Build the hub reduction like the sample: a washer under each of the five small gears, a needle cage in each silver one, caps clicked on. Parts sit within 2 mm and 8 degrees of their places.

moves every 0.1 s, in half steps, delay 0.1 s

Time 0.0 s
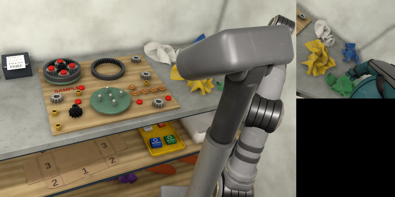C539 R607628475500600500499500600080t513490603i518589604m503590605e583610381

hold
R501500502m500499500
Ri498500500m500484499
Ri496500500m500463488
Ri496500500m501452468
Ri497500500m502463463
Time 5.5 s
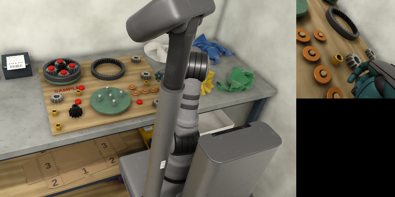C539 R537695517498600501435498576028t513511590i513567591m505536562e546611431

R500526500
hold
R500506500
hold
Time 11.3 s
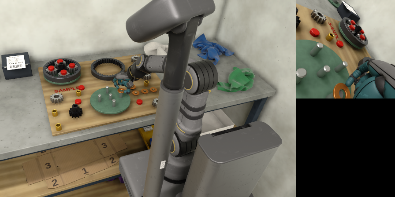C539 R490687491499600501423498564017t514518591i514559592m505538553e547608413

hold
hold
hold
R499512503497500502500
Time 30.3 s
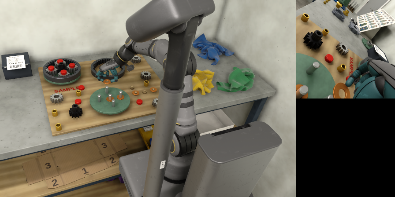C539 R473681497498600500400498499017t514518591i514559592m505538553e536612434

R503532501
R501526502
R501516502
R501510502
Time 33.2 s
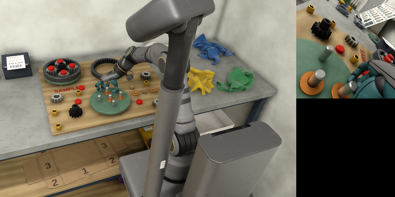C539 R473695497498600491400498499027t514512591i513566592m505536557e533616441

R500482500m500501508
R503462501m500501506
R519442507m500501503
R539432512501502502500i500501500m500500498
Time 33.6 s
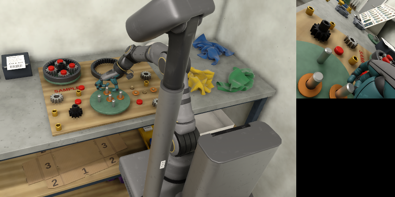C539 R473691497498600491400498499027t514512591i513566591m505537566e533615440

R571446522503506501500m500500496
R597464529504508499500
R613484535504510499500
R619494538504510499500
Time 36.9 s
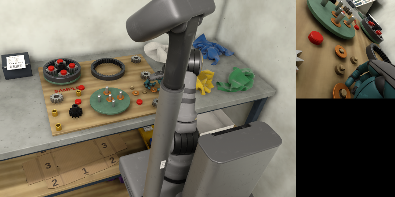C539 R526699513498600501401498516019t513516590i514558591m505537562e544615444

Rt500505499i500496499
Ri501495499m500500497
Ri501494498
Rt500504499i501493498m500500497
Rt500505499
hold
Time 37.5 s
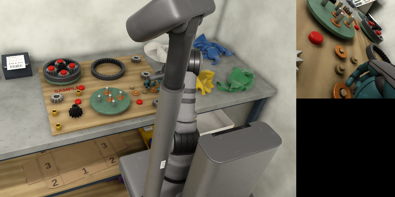C539 R526699513498600501401498516017t514518591i514559592m505537557e544615444

Rt500505498i501492497m500500498
R501494502
R500482500
R500460500i501493497m500500498
R494440494
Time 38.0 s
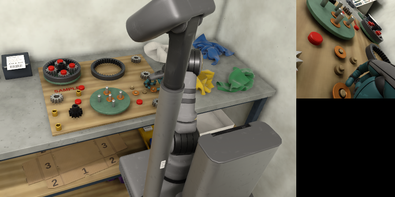C539 R526698513498600500401498516017t514518591i514559592m505537555e544615443

R478418481
R455408463m500501499
R431420440
R414444423
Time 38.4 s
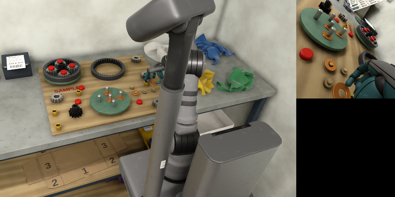C539 R522684509498600501401498516017t514518591i514559592m505537553e544611432

R404470415
R397486412
R396496411
R396500411
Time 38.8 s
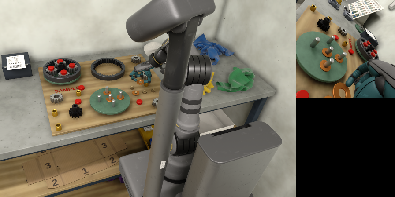C539 R505678494499600501401499516017t514518591i514559592m505538553e546608418

R401502415
R409504419
R426508434
R446510452
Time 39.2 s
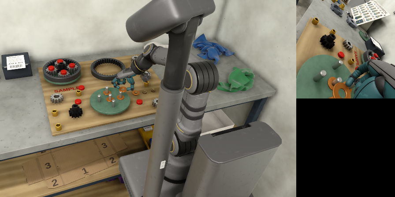C539 R488679479499600501401499516017t514518591i514559592m505538553e548608411

R469510475
R486504490
hold
hold
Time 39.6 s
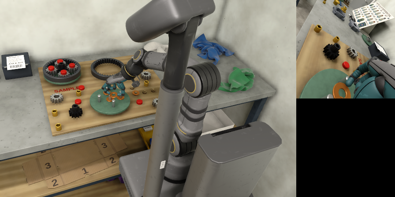C539 R482680475499600501401498516017t514518591i514559592m505538553e548608410

hold
hold
hold
R502500503
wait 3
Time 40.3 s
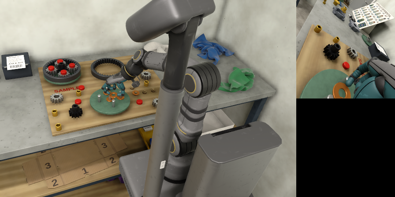C539 R482680475498600501401498516017t514518591i514559592m505538553e548608410

R501512502494500502500
R501522502491500504500
R502532503488500503500
R502532503491500504500
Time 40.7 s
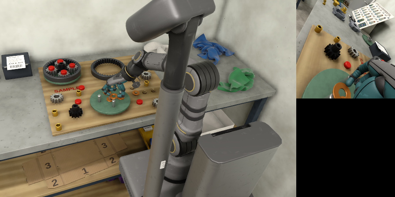C539 R482683475497600496401497516017t514518591i514559592m505538553e547608413

R502526503492500503500
R501518502
R501512502
R500508500
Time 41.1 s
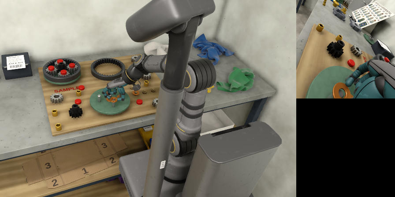C539 R482687475496600493401497516017t514518591i514559592m505538553e545608415

R501506502
hold
R501502502
hold
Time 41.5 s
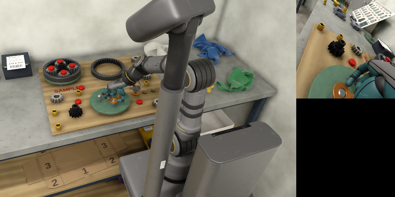C539 R482688475496600493401497516017t514518591i514559592m505538553e545608416

hold
R501514502494500502500
R501528502489500502500
R499540503487500502500
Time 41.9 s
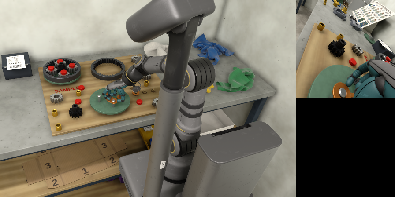C539 R482690474495599490401497516017t514518591i514559592m505538553e544608417

R499540503
R501528502496500501500
hold
hold
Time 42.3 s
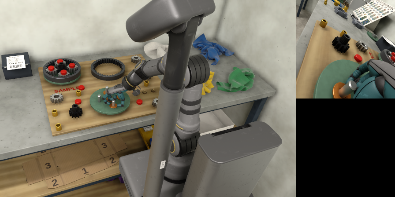C539 R482695475494599486401497517017t514518591i514559592m505538553e542609421

hold
Rt499504498i501494498
Rt499501500i500498500
Rt500499500i500501500
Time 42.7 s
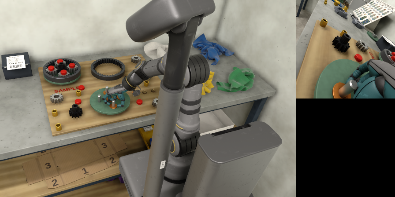C539 R482695475494599486401497517017t514518591i514559592m505538553e542609421

Rt500498500
Rt500497500i500502500
Rt500496500i500505500m500500501
Rt498494500i499507500m500499504
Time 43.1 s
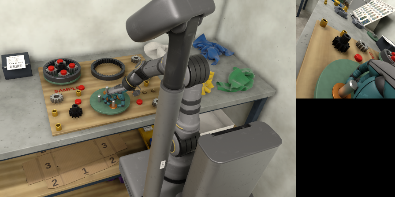C539 R482695475494599486401497517021t514515591i514561592m505538553e542609421

Rm500498506
Rt498496500m500499506
R501500502t499497500m500500505
R501498502t500498500m500500504
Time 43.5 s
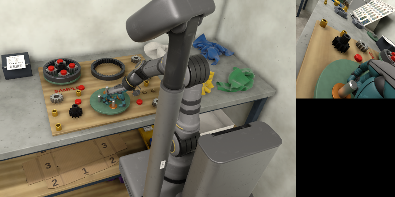C539 R482695475494599486401497517028t512511591i513566592m505536560e542609421

R501482502
R503462505m500500501
R515442519502506499500t501501500
R530436538503514498500i500501500
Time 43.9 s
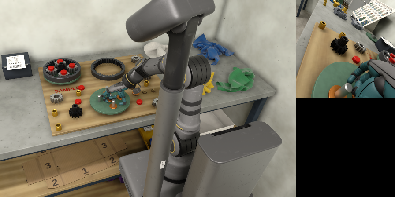C539 R482691475494599486401497517029t512510591i513567592m505536562e543608420

R551450565505526497500
R564472585507534496500
R575492597508542494500
R576504598511544495500
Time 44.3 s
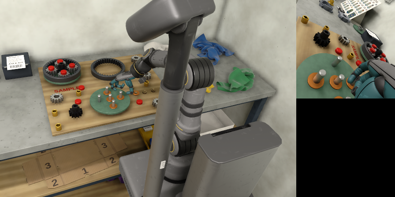C539 R493684488495599491406498535028t513511591i513567592m505536562e545608418

R572518592513544494500
R564530580513542494500
R545540556510536493500
R528542534508530494500
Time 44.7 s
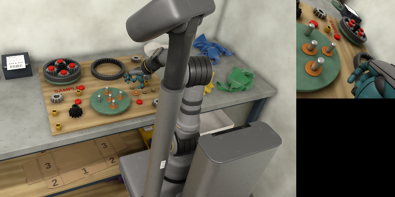C539 R504688503497600499418498557028t513511591i513567592m505536562e545609422

R513532515505518497500
hold
hold
hold
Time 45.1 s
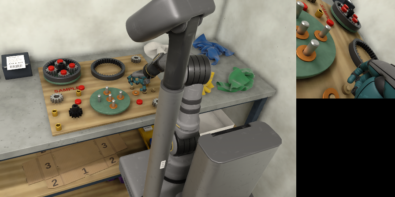C539 R506692505499600501423498563028t513511591i513567592m505536562e544609423

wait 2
R498516501
R498532501
R500542500
R500536500
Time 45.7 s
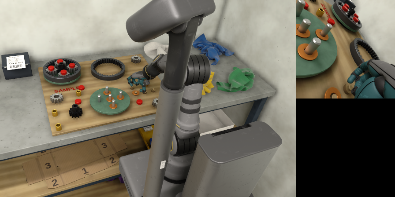C539 R506695504499600501423498563028t513511591i513567592m505536562e544609425

R502524499
hold
hold
Rt500503500i500497500
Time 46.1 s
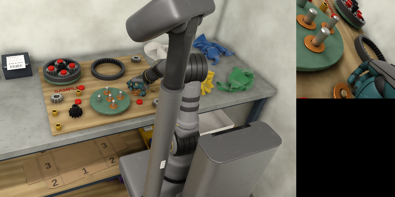C539 R506699504499600501423498563028t513511591i513567592m505536562e543609426

Rt501506500i501495500
Ri501495500
Ri501495500
Ri500495500
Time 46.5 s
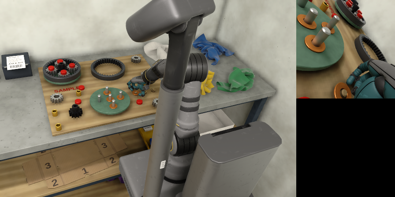C539 R506699504499600501423498563020t514516591i514562592m505536562e543609426

Ri500495500
Rt499496500i500495500
Rt499499499i500499499
Rt500503499i501498498m500500499
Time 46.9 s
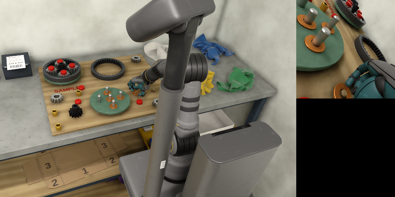C539 R506699504499600501423498563020t513514591i514558592m505536562e543609426

Rt500504499i500498498m500500497
Rt501504499i501496499
Rm500500497
Rt500503499i501494499m500500497
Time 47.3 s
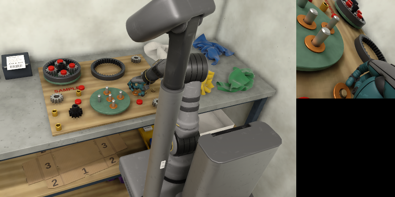C539 R506699504499600501423498563017t514517590i514559591m505536559e543609426

Rt500504499
hold
Rt500505498i501492497m500500497
R499500503
R499494503
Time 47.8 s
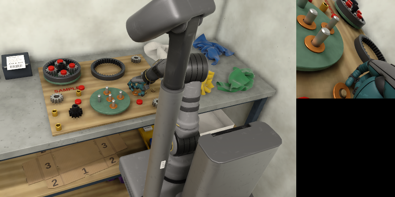C539 R506699504498600501423498563017t514518591i514559592m505536556e543609426

R499484503
R498462501i501493497m500501498
R493440497
R476418485
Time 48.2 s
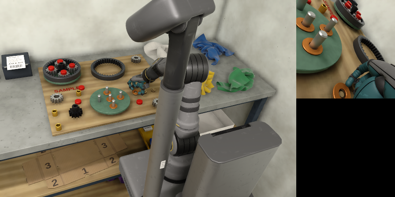C539 R505695504499600501423498563017t514518591i514559592m505537554e544609423

R455408473
R427420455
R404442444
R391468436
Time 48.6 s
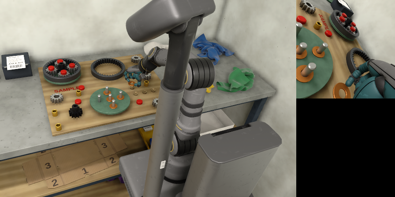C539 R497681499499600502423498563017t514518591i514559592m505537553e546608415

R386486435
R389498435
R396504440
R416508451
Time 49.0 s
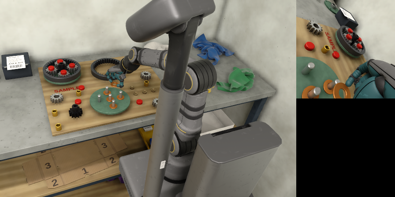C539 R477678488499600502423498563017t514518591i514559592m505537553e545608414

R439512464
R465510480
R484504491
hold
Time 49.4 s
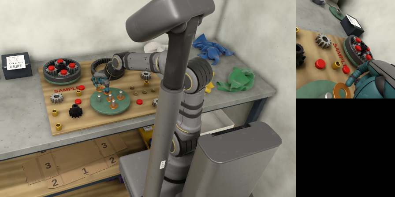C539 R467680482499600502423498563017t514518591i514559592m505537553e543608415

Rt499504498
hold
R501502502
R503512501497500502500
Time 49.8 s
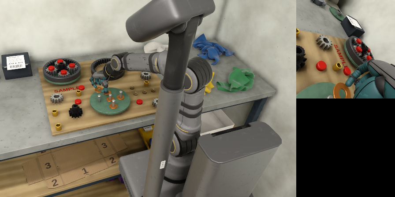C539 R467680481499600501423498563017t514518591i514559592m505537553e543608415

R504522499495500503500
R504530499493500504500
R504530502493500504500
R502526503
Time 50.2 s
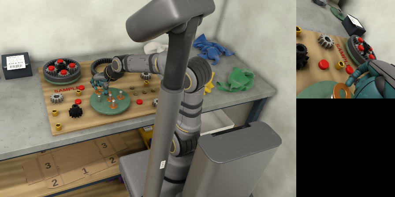C539 R467684481497600499423498563017t513518591i514559592m505537553e542608417

R501516502
R500512500
R500508500
R501506502
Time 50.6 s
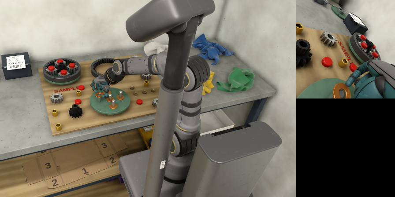C539 R467687481496600497423499563017t513518591i514559592m505537553e542608418

hold
hold
hold
R501514502492500506500
